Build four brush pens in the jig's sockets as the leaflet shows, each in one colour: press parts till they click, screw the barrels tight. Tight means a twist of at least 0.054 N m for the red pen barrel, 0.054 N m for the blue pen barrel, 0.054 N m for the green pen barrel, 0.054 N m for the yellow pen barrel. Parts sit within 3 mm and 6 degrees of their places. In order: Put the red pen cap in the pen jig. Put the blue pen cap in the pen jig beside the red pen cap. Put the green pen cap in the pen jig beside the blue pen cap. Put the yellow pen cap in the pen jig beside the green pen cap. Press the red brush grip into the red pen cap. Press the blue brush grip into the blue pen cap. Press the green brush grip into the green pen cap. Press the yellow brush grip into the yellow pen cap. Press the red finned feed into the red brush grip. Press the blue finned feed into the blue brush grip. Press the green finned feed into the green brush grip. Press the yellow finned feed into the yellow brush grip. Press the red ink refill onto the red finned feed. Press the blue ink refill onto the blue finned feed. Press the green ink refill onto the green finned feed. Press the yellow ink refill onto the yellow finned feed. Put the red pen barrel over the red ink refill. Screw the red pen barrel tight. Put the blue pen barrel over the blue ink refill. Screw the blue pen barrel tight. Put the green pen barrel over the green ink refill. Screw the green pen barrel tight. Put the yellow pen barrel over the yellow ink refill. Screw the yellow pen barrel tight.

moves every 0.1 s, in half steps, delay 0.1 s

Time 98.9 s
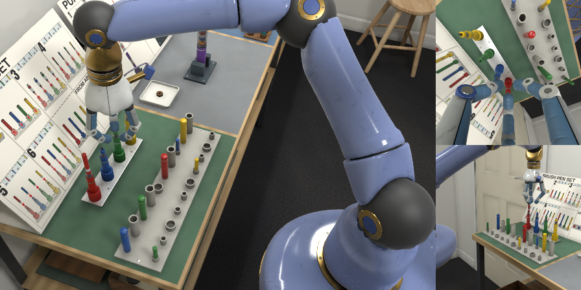C549 R461658393499600500520500402019t500483646i515509646m485509646e542586394

R582546564
R579550561
R576556562
R570560557
R550568540
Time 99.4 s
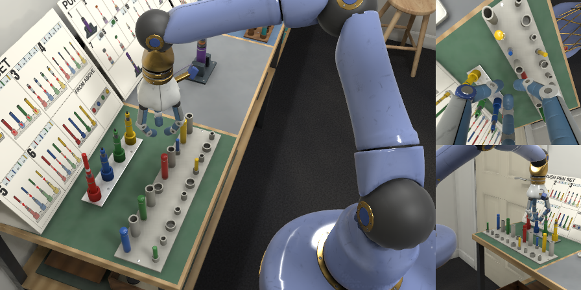C549 R482671409500600500520500402019t500483646i515509646m485509646e560587402

R529572522
R511564508
R503548502
R501526498
hold
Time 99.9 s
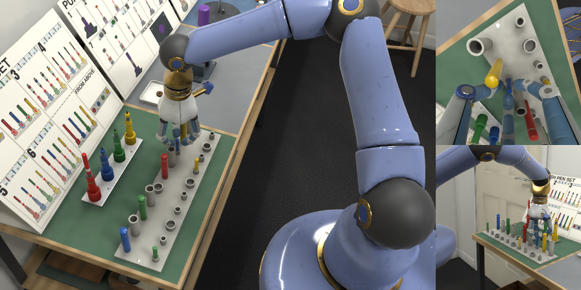C549 R489688415500600500520500402019t500483646i516509646m485509646e564594407

R500500500
hold
Rt500502500i498499500m502499500
R500502500t500504500i496498500m504498500
R498504499m504498500
Rt500504500i496498500m504498500
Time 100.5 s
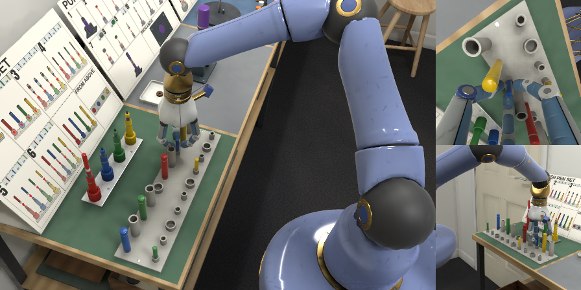C549 R489689415500600500520500402017t500484646i515508646m485508647e564594407

Rt500504500i496498500m504498500
Rt500504500i496498500m504498500
R500496500t500504500i496498500m505497500
R500480500t500501499i497498498m503498498
R498460499t500504497i493496495m507496495
